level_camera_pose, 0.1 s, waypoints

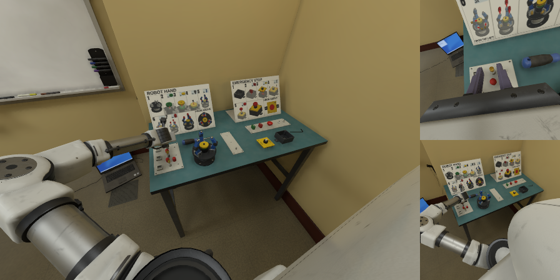R -251 509 590, -26 68 69, 94 0 35, 30. Base. Head -26 41. Camera 1451, 0 65 76, 100 0 0
R437627398474568569594500535030 B500500500 E500500

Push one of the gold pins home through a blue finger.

R436631399475568569594500534030 B500501500 E501500
